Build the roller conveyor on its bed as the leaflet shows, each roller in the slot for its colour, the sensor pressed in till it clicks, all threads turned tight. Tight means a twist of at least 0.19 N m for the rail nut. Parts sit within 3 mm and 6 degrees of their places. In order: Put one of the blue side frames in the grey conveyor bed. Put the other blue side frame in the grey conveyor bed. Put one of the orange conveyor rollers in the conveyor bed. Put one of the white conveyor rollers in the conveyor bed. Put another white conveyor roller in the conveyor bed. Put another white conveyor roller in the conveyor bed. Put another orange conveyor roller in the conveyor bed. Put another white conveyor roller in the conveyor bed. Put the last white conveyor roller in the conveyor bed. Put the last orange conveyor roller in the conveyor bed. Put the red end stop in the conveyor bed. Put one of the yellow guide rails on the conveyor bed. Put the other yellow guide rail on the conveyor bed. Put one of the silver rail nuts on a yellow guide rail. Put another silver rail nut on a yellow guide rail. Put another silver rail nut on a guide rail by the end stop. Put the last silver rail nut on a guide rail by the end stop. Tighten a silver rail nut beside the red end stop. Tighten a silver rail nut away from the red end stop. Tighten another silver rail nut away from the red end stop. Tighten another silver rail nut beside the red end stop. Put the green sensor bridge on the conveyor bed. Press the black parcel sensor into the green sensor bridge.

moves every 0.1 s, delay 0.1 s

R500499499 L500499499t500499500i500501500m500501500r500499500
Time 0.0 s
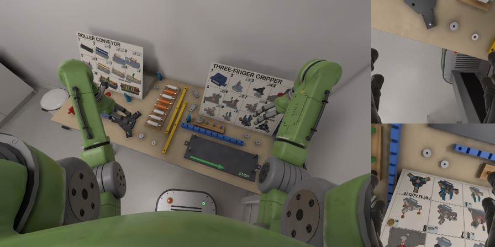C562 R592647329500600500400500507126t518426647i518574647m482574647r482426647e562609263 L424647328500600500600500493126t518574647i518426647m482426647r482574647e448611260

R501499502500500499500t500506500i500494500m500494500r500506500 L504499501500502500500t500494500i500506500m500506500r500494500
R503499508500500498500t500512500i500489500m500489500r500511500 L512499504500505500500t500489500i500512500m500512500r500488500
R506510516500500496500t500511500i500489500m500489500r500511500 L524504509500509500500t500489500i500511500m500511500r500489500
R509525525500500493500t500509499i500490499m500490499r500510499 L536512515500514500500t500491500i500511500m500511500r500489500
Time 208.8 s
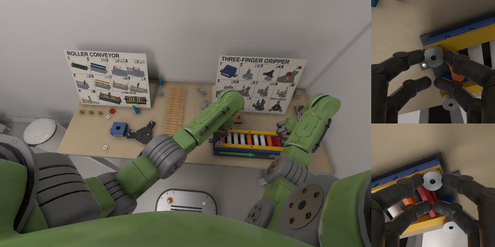C562 R620682327500600500593500462018t519483646i518517645m482505641r482494641e573620266 L540683332500600500592500460018t519517646i518483645m482494641r482506641e486611278

R494498502500536500500t500527487i500464480m500476486r500523487 L494499502500536500500t500473487i500536480m500524486r500476486
R493498505500554499500 L493498505500554499500
R494498506500560499500 L493498506500560499500
R495498507500561500500 L495499508500561500500
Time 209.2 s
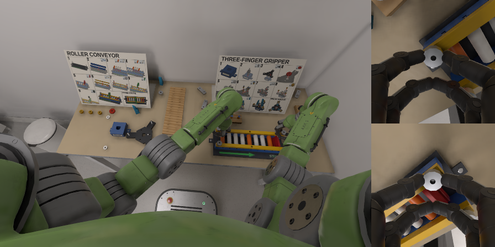C562 R619682329500600500567500426016t519484646i518516645m482504641r482494641e572622267 L539683334500600500566500425016t518516645i518484645m482495641r482505641e485613279

R497498508501561500500 L497499509501561500500
R499498508501561499500 L499499508501561500500
R501498508500561499500 L501499508500561500500
R503498508500561500500e503500506 L503499507500561500500e506506508
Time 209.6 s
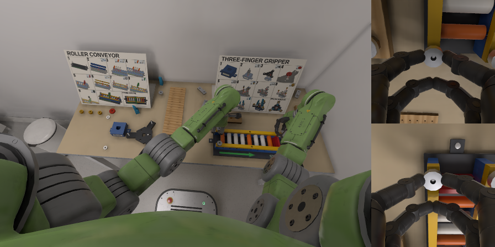C562 R618682332500600500486500401017t519484646i518517645m482504641r482494641e573624269 L538683337500600500484500401016t518516646i518484645m482495641r482505642e485615281

R505498507500561500500 L505499506500561500500
R506498505500561500500 L506499505500561499500
R507498503500561500500 L507499503500561500500
R508498501500561500500t500525487i500463478r500524485 L508499501500561500500
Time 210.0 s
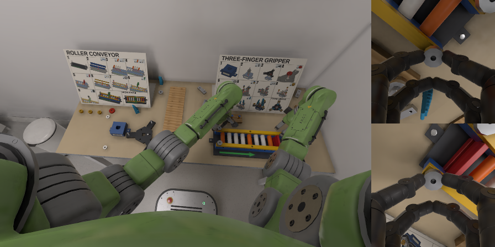C562 R620682335500600500415500448016t519485646i518517646m482504641r482494641e575624272 L540682340500600500413500450016t518516646i518484645m482495641r482505642e488616284

R508498500500561500500 L508499499500561500500
R508498498500561499500 L508499497500561499500
R507498496500561499500 L507499495500561499500
R506498494500560500500 L506499493500561500500
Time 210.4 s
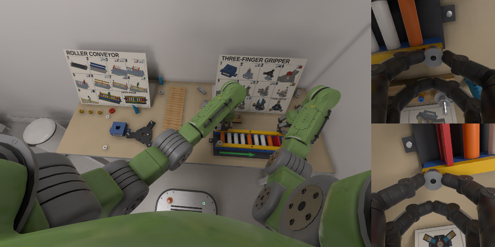C562 R623682335500600500405500533016t519484646i518517646m482504641r482494641e577626274 L544682340500600500406500535016t518516646i518484645m482495641r482505642e490616285

R505498493500560500500 L505499492500561500500
R504498491500561500500 L503499491500561500500
R502498491500561500500 L501499490500561500500t501474486i499536479
R500498490500561500500 L499499489500561500500i499536479
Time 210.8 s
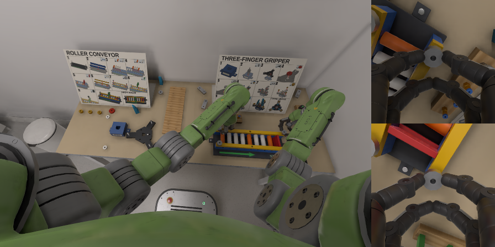C562 R626682333500600500454500589016t519484646i518517646m482504641r482494641e578628273 L546682338499600500457500590016t518516646i518484645m482495641r482505642e491618284

R498498490500561500500 L497499490500561500500i499536479
R496498491500561500500 L495499490500561500500i499536479
R495498492500561500500 L493499491500561500500i499536479
R493498493500560500500 L491499493500561500500i499536479
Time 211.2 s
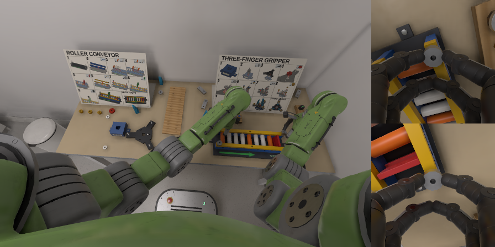C562 R626682329500600500550500587016t519484646i518517645m482504641r482494641e577631270 L546682334500600500553500585016t519516646i518484645m482495641r482505642e490622281

R492498495500560500500 L490499495500560500500i499536479
R493498496500548500500 L492499497500547500500i499536479
R496498498500525500500 L495499498500524500500
L497499499500507500500
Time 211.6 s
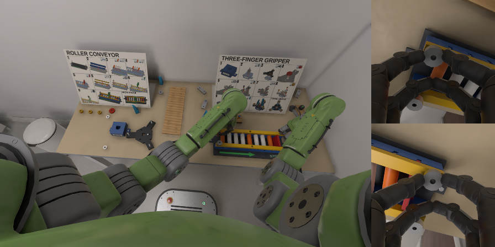C562 R623682327500600500597500524016t519484646i518516645m482504641r482494641e575634268 L543682332500600500598500520016t519516646i518484645m482495641r482505642e487625279

hold
hold
Rt500514495i500480492m500487494r500513494 Lt499486495i499520492m500513494r500487494
Rt500501500i500499500m500499500r500501500 Lt499500500i500501500m500501500r500499500
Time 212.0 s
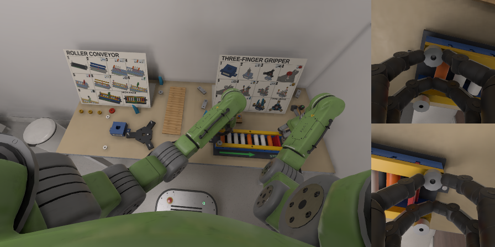C562 R623682327499600500598501518017t519484646i518516645m482504641r482494641e575634268 L543682332500600500599500514016t519516646i518484645m482495642r482505642e487626278

Rt500499500i500501500m500501500r500499500 Lt500501500i500499500m500499500r500501500
Rt500499499i500501499m500501499r500499499 L499499499t501501499i500499499m500499499r500501499
Rt500499499i500501499m500501499r500499499 Lt501501499i500498499m500499499r500501499
Rt500499500i500502500m500502500r500498500 Lt500501500i500498500m500498500r500502500
Rt500496500i500505501m500510503r500491503 Lt499505500i500495501m500490502r500510502
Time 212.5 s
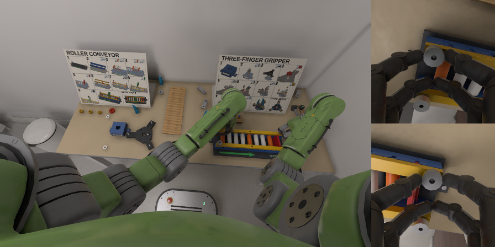C562 R623682327500600500598500518022t519480646i518519645m482507642r482492642e575634268 L543682332500600500599500514023t520520646i518481645m482492642r482508642e487626278

Rt500495500m500513504r500489504 Li500496501m500488503r500512503
Rt500497500m500512503r500489503 Lt499502501m500489504r500512504
Rm500508502r500493502 Lm500493503
R501499500500487500500t500501500r500495501 L501499500500488500500m500496501r500504501
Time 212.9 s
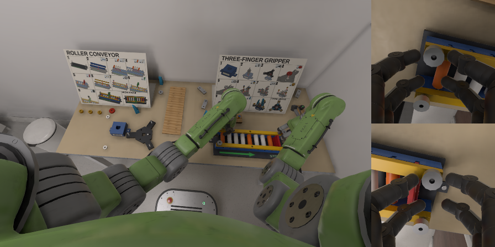C562 R623681327500600500598500518031t519476646i518523646m482518645r482482645e575634268 L543682332500600500599500514030t519524646i518477646m482481645r482519645e487626278

R504499501500463500500m500503501 L504499501500465500500
R506499503500445499500 L506499503500448500500m500498500r500502500
R506499505500439500500 L507499504500443500500e507493506
R505499507500438500500 L506499505500443500500e507494507
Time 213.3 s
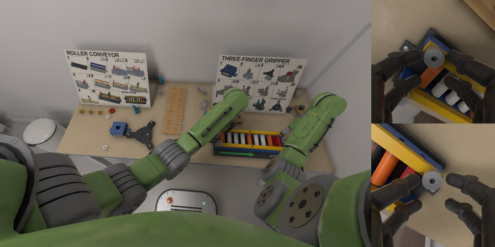C562 R625682328500600500574500568030t519477646i518523646m482523647r482477646e576633269 L545682333500600500578500562030t518523647i518477646m482477646r482523646e488623280

R504498508500438500500 L504499506500442500500
R501499508500438500500 L501499508501442500500
R498499508501439500500 L499499508501442500500
R496498508501439500500 L498498508500443499500
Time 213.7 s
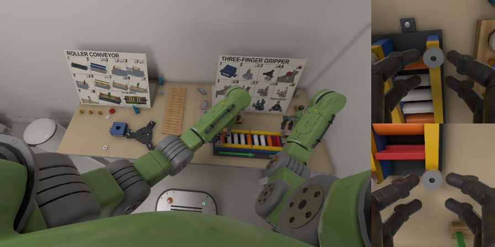C562 R626682332499600499493501600030t519477646i518523646m482523647r482477646e578630272 L546683336499600500507500600030t518523647i518477646m482477646r482523646e491621282

R495498507501438499500 L497499507500442499500
R493499506500438499500 L495499507500442500500
R491499505500438500500 L493499505500443500500
R491498503500438500500 L492499504500443500500
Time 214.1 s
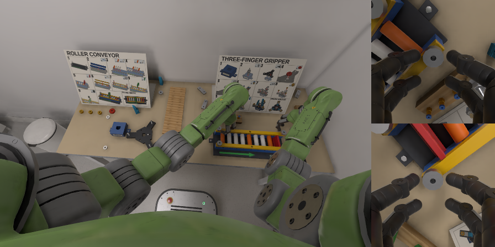C562 R625682335500600500418500557030t519477646i518523646m482523647r482477646e578628274 L545683340500600500430500572030t518523647i518477646m482477646r482523646e491618284

R490499501500438500500 L491500503500442500500
R490499499500439500500 L490499502500442500500
R490499497500439500500 L490499499500443500500e495502499
R491499495500439500500e497499498 L491499497500443500500e495502497
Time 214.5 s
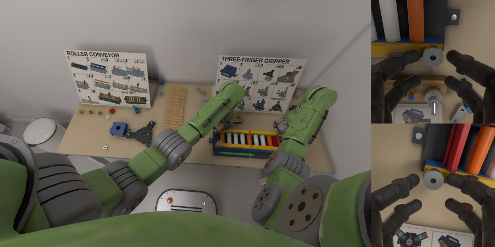C562 R621682336500600500404500472030t519477646i518523646m482523647r482477646e576626273 L542683341500600499400500496030t518523647i518477646m482477646r482523646e489616285

R491499493500438500500 L491499495500442500500
R493499492500438500500 L491499494500442500500
R495499490501438500500 L492500493500442500500
R497499490501438500500 L494499492500442500500
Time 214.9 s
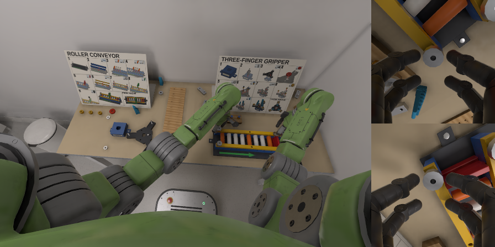C562 R618683334500600500451500413030t519477646i518523646m482523647r482477646e574627271 L539683339500600500428500431030t518523647i518477646m482477646r482523646e487617283

R499499490500438500500 L496499491500442500500
R501499490500438500500 L498499490500443500500
R503499490500438500500 L500500490500443500500
R505499492500438500500 L502499491500442500500
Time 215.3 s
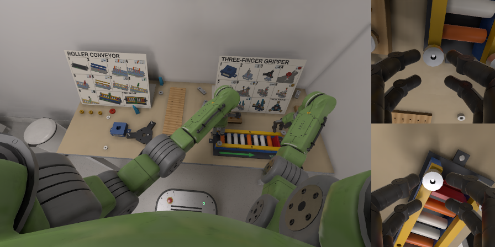C562 R618683329500600500548500412030t519477646i518523646m482523647r482477646e572625268 L538683336500600500513500401030t518523647i518477646m482477646r482523646e485615280

R507498494500439500500 L503499491500442500500
R505499495500452500500 L505499493500442500500e503495498
R502499497500475499500 L506500494500443500500
L505499495500455500500
